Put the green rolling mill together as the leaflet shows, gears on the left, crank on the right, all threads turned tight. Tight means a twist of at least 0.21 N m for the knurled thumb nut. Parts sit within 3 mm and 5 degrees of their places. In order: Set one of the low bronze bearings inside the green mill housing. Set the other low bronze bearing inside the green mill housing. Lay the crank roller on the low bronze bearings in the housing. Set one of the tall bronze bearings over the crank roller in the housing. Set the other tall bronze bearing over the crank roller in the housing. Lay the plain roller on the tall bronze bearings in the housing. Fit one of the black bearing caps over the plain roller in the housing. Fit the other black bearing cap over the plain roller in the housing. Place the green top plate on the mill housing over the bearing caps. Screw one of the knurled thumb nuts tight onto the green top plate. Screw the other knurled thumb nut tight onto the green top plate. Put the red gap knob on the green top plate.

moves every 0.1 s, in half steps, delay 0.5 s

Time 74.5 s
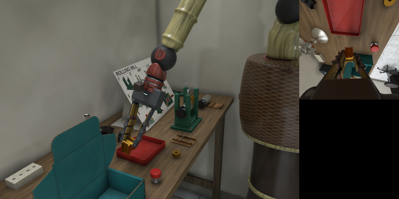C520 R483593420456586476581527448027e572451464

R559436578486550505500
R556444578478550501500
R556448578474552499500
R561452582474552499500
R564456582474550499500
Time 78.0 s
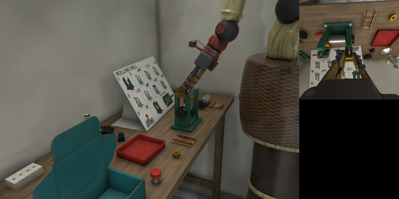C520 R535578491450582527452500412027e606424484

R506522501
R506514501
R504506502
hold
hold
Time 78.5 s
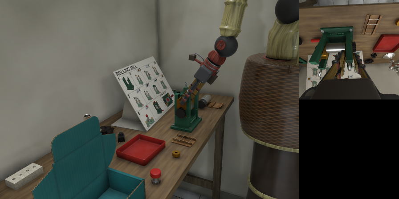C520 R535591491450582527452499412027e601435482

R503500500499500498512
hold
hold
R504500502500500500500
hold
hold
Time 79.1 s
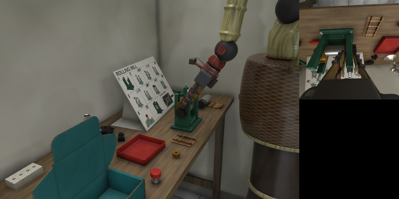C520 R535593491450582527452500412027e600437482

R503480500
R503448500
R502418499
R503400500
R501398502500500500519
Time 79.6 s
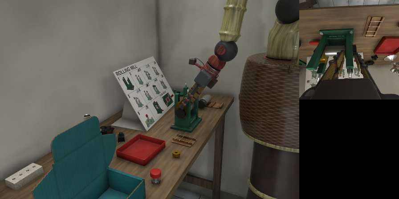C520 R535593491450582527452500412038e600437482

R502410503497502500500
R508432514486504498500
R516452535469506498500
R526468551460510500500
R534482559463514500500
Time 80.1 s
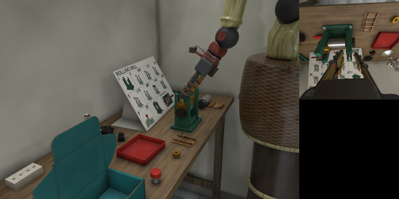C520 R536576491450582526453499412039e610421485

R533494558468516501500
R532500559468520501500
R534504569468528504500
R541510584468538504500
R546518595474546502500
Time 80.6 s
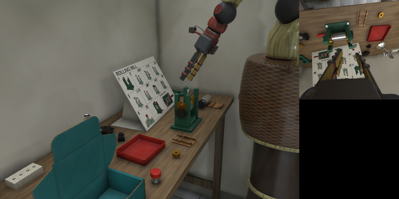C520 R539562499451587509448480417053e631415495

R547524600481554502500
R550530600484558502500
R550534597486560501500e473510518
R549540596486560498500
R548548594485558494500
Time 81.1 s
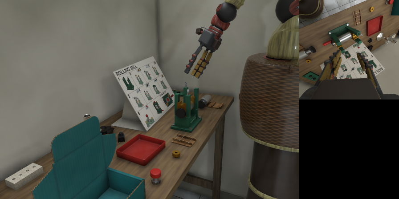C520 R549564518449586496431456443058e644425493

R543550580488550487500
R535544564490540483500
R530542553491534482500
R526538541491528482500
R519532528491520482500
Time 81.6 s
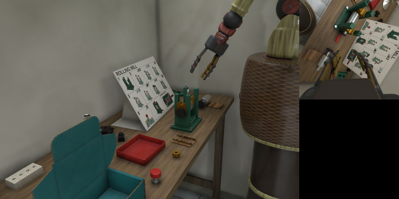C520 R561574544449585508414449492058e637429499

R516528521491516482500
R513528518491516482500
R513528518491514482500
R510526517492512483500
R508522511494510485500
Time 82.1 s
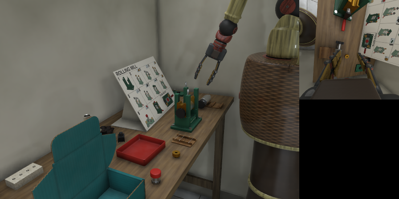C520 R568585559465593512411463525058e621427517

R506518505496508488500
R507516502496506488500
R507516502496506488500
R505518504494506489500
R504518505494506489500
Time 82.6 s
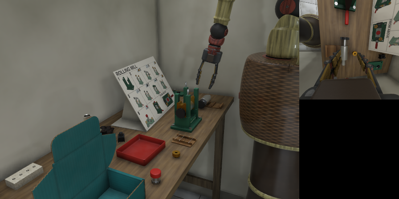C520 R571593564481598507410480539058e603426537

R505522504494504489500
R504528499494504489500
R503528498497504492500
R503518498499502496500
hold
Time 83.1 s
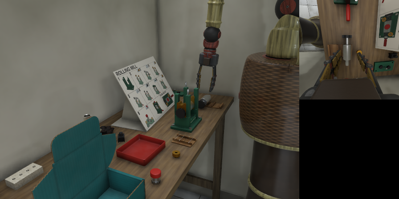C520 R572598565492600503411492546058e589427550

hold
hold
hold
R500518497
R502538496500502500500
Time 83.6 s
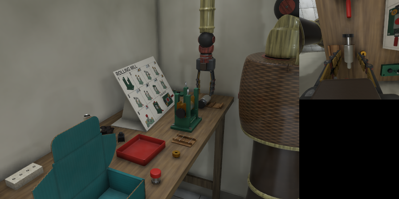C520 R572605565500600500412500548058e581432557

R504544495
R503536498
R503528498
R503520498
R502510499
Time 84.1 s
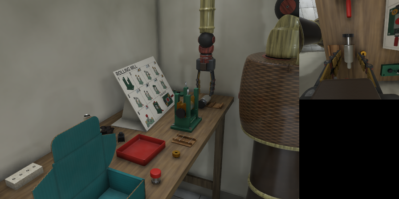C520 R572607565500600500412500548058e580436557

R502502499
hold
R503498498500500500472
hold
hold
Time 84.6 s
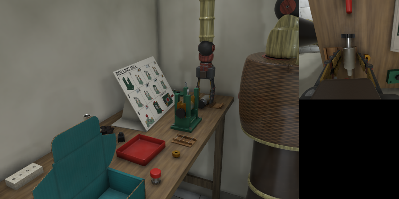C520 R572616565500600500413500549058e581443557

hold
hold
hold
hold
hold
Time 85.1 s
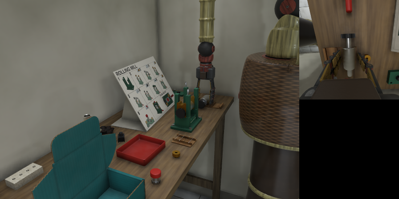C520 R572616565500600500413500549058e581443557

hold
hold
hold
hold
hold
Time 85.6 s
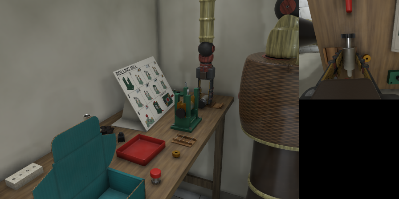C520 R572616565500600500413500549042e581443557

hold
R500498497
R500500497
hold
hold
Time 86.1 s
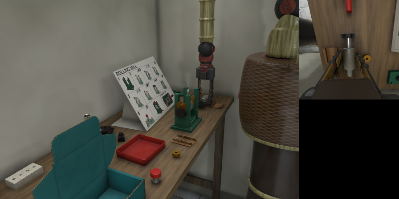C520 R572616565500600499413500549041e581444557

hold
R502494496
R502488496
R502484496
R502478499
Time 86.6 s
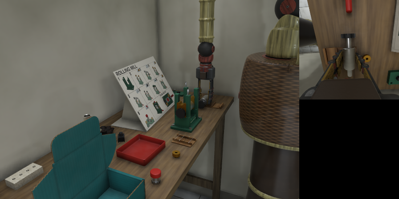C520 R572616565500600500413500549041e580444557

R502472499
R503466498
R503452498501500502500
R503446498504500502500
R503456498507500502500
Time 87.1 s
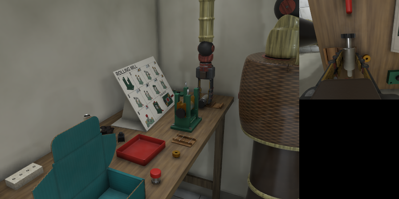C520 R572615565500600500413500549041e580442557

R504470495508500504500
R501474494510500507500
R502472496512500506500
R502468496513500508500
R499464496513500508500
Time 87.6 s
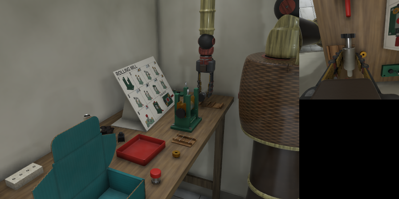C520 R572605565499600502413498549041e583432554

R501462494516500508500
R499462496516500508500
R498456494517500510500
R496448491520500510500e553488430
R496444488521500512500
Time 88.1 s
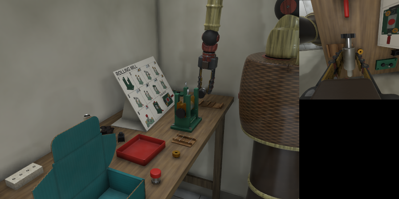C520 R572599565493599513413487548041e595430538

R493436480522498513500e559478428
R485422474524498515500
R479418458519498516500
R470416447512498513500
R465418436504498512500
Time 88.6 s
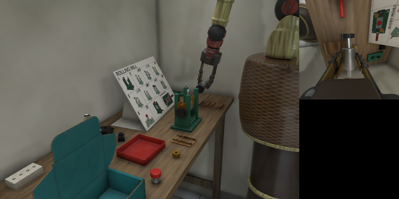C520 R571589563485594531415472545041e611427518

R459426426497496512500
R456438418492496513500
R454446412490494513500
R453456408486494511500
R451466404481494512500
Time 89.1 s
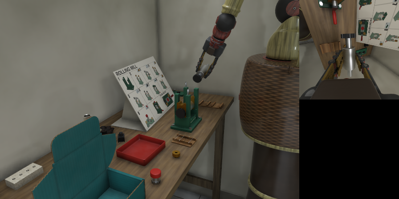C520 R564569550473586544419455538041e626417501

R448478401480494510500
R448488401482494509500
R452500406486494508500
R459512416490496507500
R472524439495498506500
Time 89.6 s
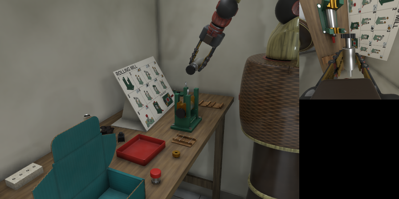C520 R552558526463586534422451540041e631409496

R485536464
R496540485
R499534496
R503524500498498501500
R503514500e483516500
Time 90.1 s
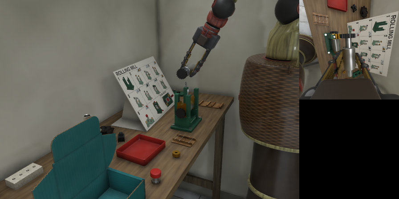C520 R540561504457587524424450542041e625413493

R503504500
hold
hold
hold
hold
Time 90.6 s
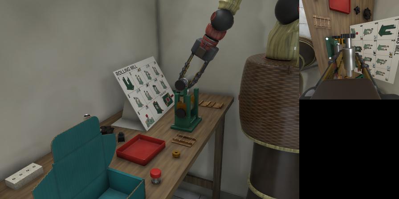C520 R539571502456587523424450542041e622421492

hold
R504490502
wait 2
R506492501
R506498501
R507506502
R507512502
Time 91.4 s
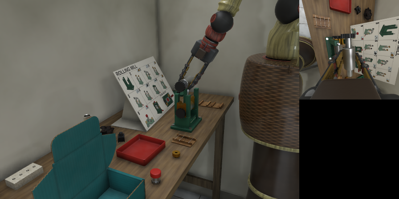C520 R539572502456587523424450542041e621421492

R507512502
R506510501501500502500
R504508499
R506518498
R504526499
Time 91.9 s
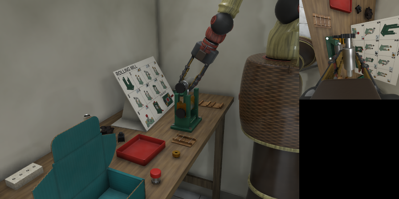C520 R539575502456587523424450542041e621424492

R506532501
R506532501e473532498
R506526501
R504520499
R504512499e484516499
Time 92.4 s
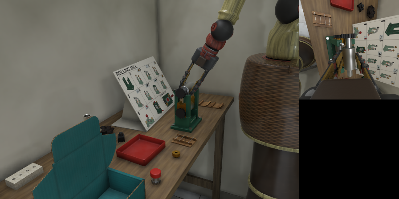C520 R539582502456587524424450541041e619430492

R506504501e483508498
R506496501
hold
hold
hold
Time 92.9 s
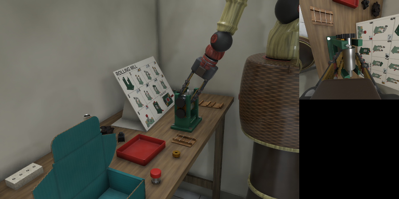C520 R539590502456587524424450541041e615437492

R503498500500500500526
hold
hold
hold
hold
hold
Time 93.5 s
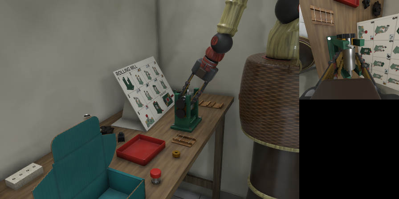C520 R539591503456587523424450542041e614437492

hold
hold
hold
hold
R503480500
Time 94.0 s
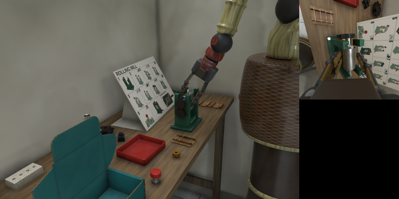C520 R539591502456587523424450541062e614437492

R503450500
R501420502
R503402500
R503402500500502500484
R501414502
R492432496498506501500
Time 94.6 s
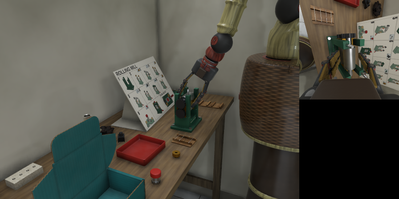C520 R539589502456587523424450541067e615433492

R472448486495516504500
R448468474487528510500
R425484464479540516500e448506484
R417496460473548520500e446518481
R420504460470550523500
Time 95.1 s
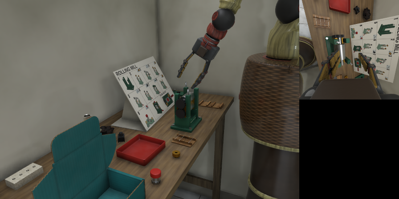C520 R539566502456586523425450542066e621414492

R430510463466548525500
R434508465465548526500
R438512467464550525500
R437516470462550523500
R437520470461548522500
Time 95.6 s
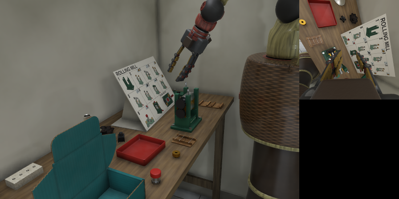C520 R522561494453585524450452572051e609416488

R440522470462548519500
R443524470462550519500
R444526472462550519500
R446528471462550516500e455548486
R446530471461552514500
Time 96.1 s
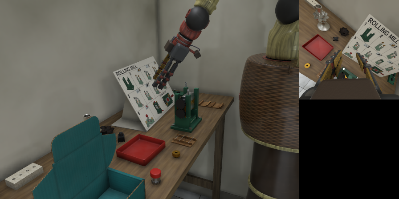C520 R503566485446582520498474597051e605430486

R441536472466554511500
R445544474469556506500
R445548474474558499500
R450554477482558493500
R457556480492554486500
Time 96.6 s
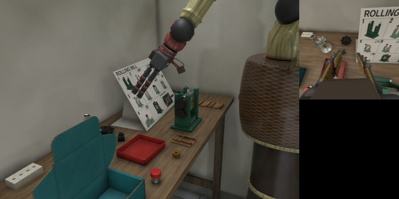C520 R487573477443580518544511589051e595443482

R472552483500544483500
R482546489505538484500
R488544494510534483500
R494544495511532482500
R498544497513528480500
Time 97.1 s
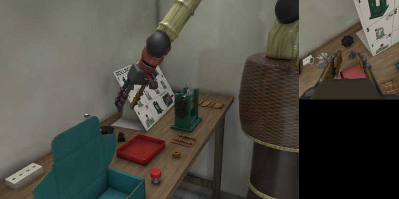C520 R472587470456585528582526550051e572458472

R500540500511518484500
R503534500507510492500
R504516502
Re502538499
Re503532500
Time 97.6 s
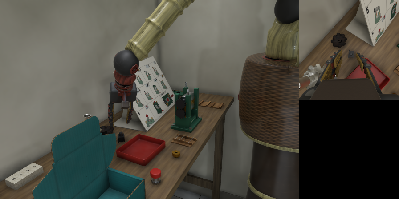C520 R467601467485588545598507520051e555478463

R503496500500500500500
hold
hold
R503512500
R503526500
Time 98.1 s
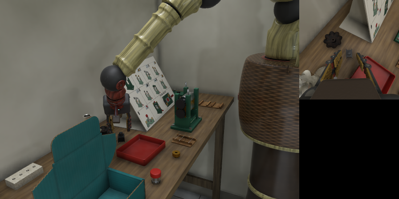C520 R466607467493587550599501513051e552486462

R503532500
R502528499
R504522499
R503514500
R503504500
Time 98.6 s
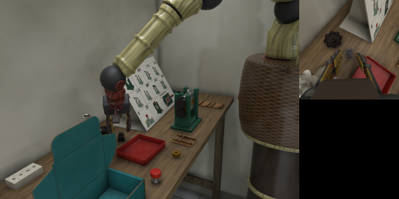C520 R466610467493587550599500513051e551489462

hold
Re497524500
R503494500500500500462
hold
hold
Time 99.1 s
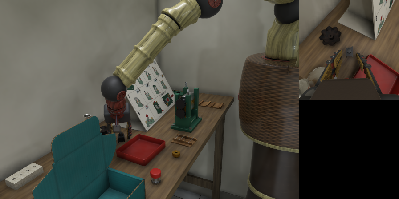C520 R466617466493586550599500513051e550494461

hold
hold
hold
hold
hold
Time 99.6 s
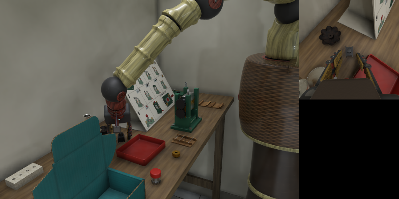C520 R466617466493586550599500513051e551494461

hold
hold
hold
hold
hold
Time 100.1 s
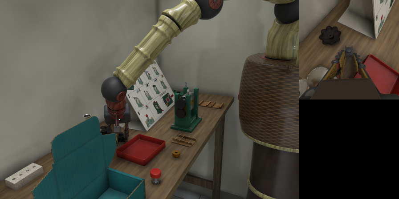C520 R466617466493586550599500513027e551494461

hold
R504472502498498501500
R502450503495496506500
R501438502491492514500
R507444502487488522500
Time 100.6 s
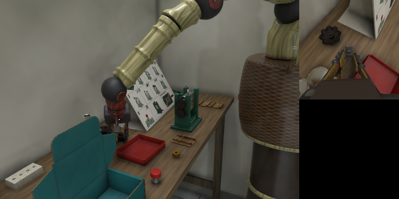C520 R466617466493586550599500513027e551494461

R510444503485486526500
R512442503483484528500
R518442504486482525500
R522444506488480524500
R529442508490478523500
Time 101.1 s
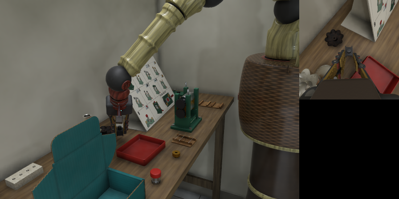C520 R466607466482588543598511519027e557480465

R537438512492478523500
R550432517499476518500
R566426521504472512500
R576424525511470504500
R584428529516472495500
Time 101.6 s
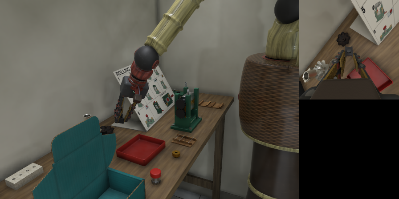C520 R471593468454585526587537532027e577463474

R590438530522472489500
R601460534524472485500
R591444532524474485500
R596454535524476482500
R599460536524478479500
